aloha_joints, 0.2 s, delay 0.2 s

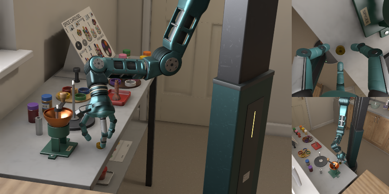R joints -64 16 83 40 -93 99, 190 386 38, 0 0 -100, 86 -51 0, 63, tips 0 -40 153, 34 20 153, -34 20 152. Torso joints 751. Base. Camera -842 1385 774, 60 -71 -38, -76 -65 4
[-1.120, 0.271, 1.442, 0.692, -1.623, 1.730, 0.42, 0.000, -0.040, 0.153, 0.034, 0.020, 0.153, -0.034, 0.020, 0.152, 0.751, 0.000, 0.000, 0.000]

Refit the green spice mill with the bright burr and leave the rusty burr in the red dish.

[-1.117, 0.263, 1.380, 0.691, -1.572, 1.684, 0.19, 0.000, -0.021, 0.153, 0.017, 0.010, 0.153, -0.018, 0.011, 0.153, 0.751, 0.000, 0.000, 0.000]
